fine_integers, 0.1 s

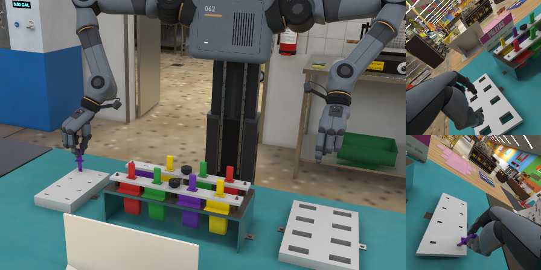R 456 -396 98, 0 -1 -100, 87 -49 0, 0, tips 16 36 123, 24 55 125, 6 44 73, -13 40 65. L 462 337 197, 1 0 -100, -100 8 -1, 26, tips 17 -17 123, 26 -76 125, 6 -43 74, -13 -40 67. Base. Camera 1538 260 622, -91 -22 -35, -25 97 4
45568,-39554,9820,27049,15848,-91,0,1638,3648,12313,2420,5499,12460,560,4408,7265,-1313,4013,6490,46248,33711,19678,-21259,23039,-21,2647,1728,-1667,12317,2618,-7589,12460,560,-4339,7444,-1311,-4027,6652,0,0,0

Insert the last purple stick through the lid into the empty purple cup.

45579,-39555,10208,27048,15849,-90,0,1761,4544,11987,2321,4541,12047,560,4408,6965,-1313,4013,6190,46251,33726,19676,-21259,23039,-22,2708,1739,-1715,12323,2563,-7611,12460,560,-4356,7392,-1313,-4026,6663,2,-4,2
